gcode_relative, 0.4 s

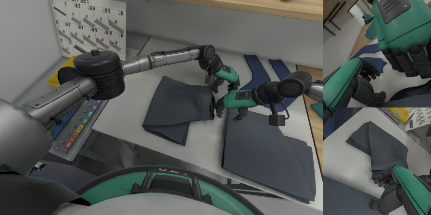R 365 -211 858, -7 -17 -98, 32 93 -18, 40, tips 15 19 124, 21 74 126, 4 74 125, -12 75 121, -28 77 109. L 495 -208 853, 1 -17 -99, -4 99 -17, 40, tips 15 -19 125, 21 -74 126, 4 -74 126, -13 -75 122, -28 -76 110. Base. Head 8 55. Camera 107 9 1320, 50 8 -86, 14 -99 -1

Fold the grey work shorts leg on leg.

T1 G91 G1 X-2.7 Y-5.1 Z4.8 A0.2 B-0.1 C-1.0 S40.2
T2 G91 G1 X-1.2 Y-1.9 Z4.9 A0.1 B-0.1 C0.6 S39.6
